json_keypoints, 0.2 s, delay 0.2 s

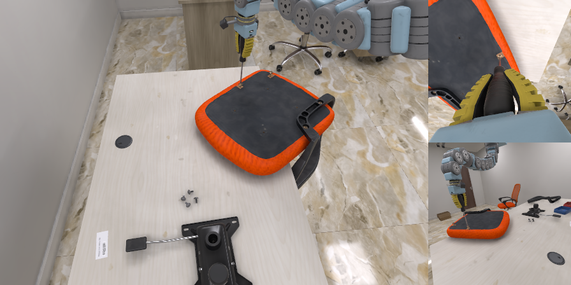R 791 93 246, 0 0 -100, 100 5 0, 17. Base. Camera -20 592 854, 57 -25 -78, -43 -90 -2
{"arm": {"points": [790.3, 92.7, 365.9, 771.9, 92.3, 245.8, 809.3, 94.0, 245.9]}, "base": [0.0, 0.0, 0.000]}

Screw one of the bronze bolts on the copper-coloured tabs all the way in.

{"arm": {"points": [789.4, 92.6, 363.8, 780.2, 101.5, 243.8, 798.7, 85.7, 243.7]}, "base": [-0.1, -0.1, 0.000]}
